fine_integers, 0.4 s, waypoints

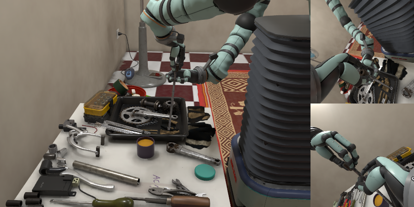R 492 80 604, 37 93 0, 93 -37 0, 0, tips 15 29 91, 16 44 91, 5 37 53. L 482 72 650, 0 1 -100, 48 88 1, 13, tips 13 -25 104, 18 -51 105, 4 -51 105. Camera 483 937 969, 7 -88 -46, -100 -8 0
49236,7996,60422,-14866,-10030,-14865,0,1464,2913,9067,1590,4385,9140,541,3750,5252,48183,7220,64954,7846,30414,86,1305,1263,-2543,10402,1795,-5104,10504,369,-5112,10470

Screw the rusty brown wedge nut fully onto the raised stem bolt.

49213,7998,60492,-14911,-10095,-14769,32,1663,3911,8568,1775,3576,8628,540,3757,5251,48122,7231,65000,19957,24268,4,0,1392,-4035,9911,1712,-4050,10132,323,-4645,10269
